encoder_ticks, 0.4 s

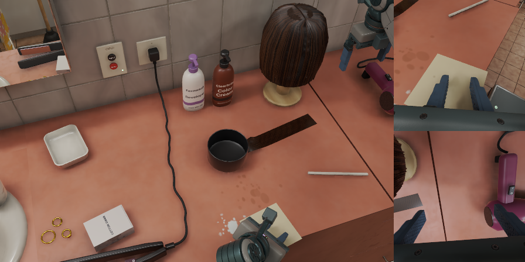R joints 48 0 67 0 -115 0, 725 -240 169, 0 0 -100, 0 -100 0, 110. L joints -20 13 120 53 -70 120, 394 156 26, 39 -67 -64, -88 -48 -4, 34. Torso joints 851. Camera 43 469 947, 59 -20 -78, -32 -95 0
2595,2048,2815,2047,735,2048,110,1825,2193,3415,2655,1256,3411,34,851

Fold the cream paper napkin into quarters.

2595,2048,2815,2047,735,2048,110,1744,2238,3443,2767,1381,2999,41,852
